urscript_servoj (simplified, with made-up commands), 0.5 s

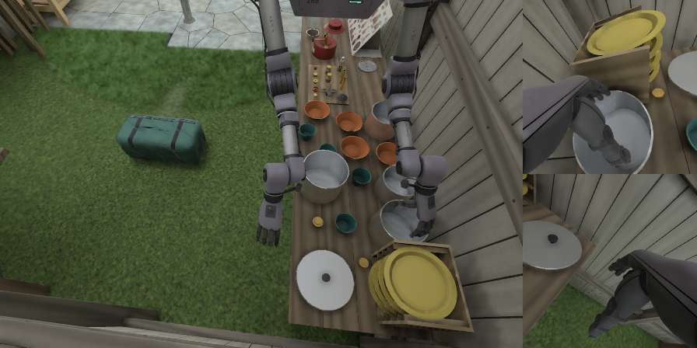R joints 25 -15 45 -27 -35 19, 606 -117 980, 1 -1 -100, 100 0 1, 96, tips 15 -12 123, 26 105 124, 5 106 125, -16 106 122, -40 102 103. L joints 10 9 72 2 -51 34, 525 347 982, -1 -23 -97, -87 -49 12, 96, tips 15 11 122, 26 -108 122, 5 -110 122, -17 -113 118, -41 -107 99. Torso joints 754. Base. Camera 907 -118 1867, -50 -7 -86, -11 99 -2
right: servoj([0.4351, -0.2630, 0.7910, -0.4660, -0.6191, 0.3316])
right: rq_move(0)
right: set_thumb([0.015, -0.012, 0.123])
right: set_index([0.026, 0.105, 0.124])
right: set_middle([0.005, 0.106, 0.125])
right: set_ring([-0.016, 0.106, 0.122])
right: set_little([-0.040, 0.102, 0.103])
left: servoj([0.1737, 0.1488, 1.2576, 0.0412, -0.8881, 0.5874])
left: rq_move(0)
left: set_thumb([0.015, 0.011, 0.122])
left: set_index([0.026, -0.108, 0.122])
left: set_middle([0.005, -0.110, 0.122])
left: set_ring([-0.017, -0.113, 0.118])
left: set_little([-0.041, -0.107, 0.099])
set_torso([0.754])
set_base([0.000, 0.000, 0.0000])

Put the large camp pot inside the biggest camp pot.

right: servoj([0.4354, -0.2627, 0.7912, -0.4651, -0.6196, 0.3309])
left: servoj([0.1776, 0.1445, 1.2327, 0.0286, -0.8669, 0.6004])
left: set_thumb([0.015, 0.018, 0.120])
left: set_index([0.026, -0.112, 0.121])
left: set_middle([0.005, -0.113, 0.122])
